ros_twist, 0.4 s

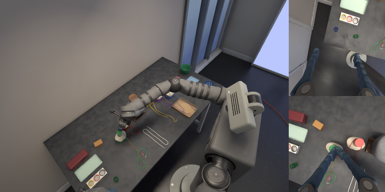R 657 131 990, 36 9 -93, 23 -97 0, 0. L 451 544 1068, 17 -2 -98, -15 -99 0, 124. Camera 158 538 1999, 37 -55 -75, -87 -49 -7

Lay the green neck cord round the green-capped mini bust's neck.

right_twist: {linear: {x: 0.095, y: 0.019, z: -0.067}, angular: {x: 0.00, y: 0.00, z: 0.00}}
right_gripper: {position: 0.000}
left_twist: {linear: {x: 0.000, y: 0.000, z: 0.000}, angular: {x: 0.00, y: 0.00, z: 0.00}}
left_gripper: {position: 0.124}
